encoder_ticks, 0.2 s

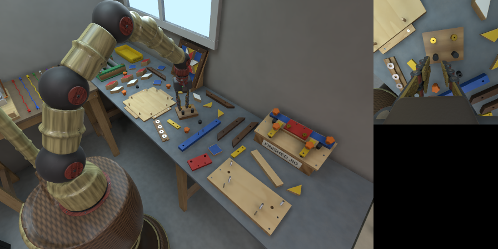R joints -9 28 23 82 0 46 -46, 665 102 93, 1 1 -100, 82 -57 0, 28. Torso joints 245. Base. Camera 43 -505 820, 51 48 -71, 67 -74 -1
1946,2370,2312,2983,2053,2567,1520,28,245,0,0,2048

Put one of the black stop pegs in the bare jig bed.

1945,2375,2313,2981,2052,2564,1521,28,245,0,0,2048
